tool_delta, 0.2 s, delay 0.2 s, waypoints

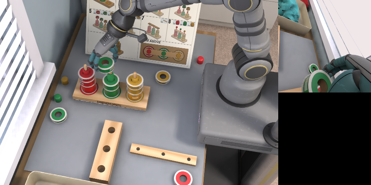R -93 874 706, -1 100 0, -86 -1 -51, 51, tips 13 7 105, 20 71 106, 6 71 106. Base. Camera 1848, 1 83 56, 100 -2 0

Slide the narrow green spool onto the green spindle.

R495483516502501500485t500513499i500495500m500492499 B500500500
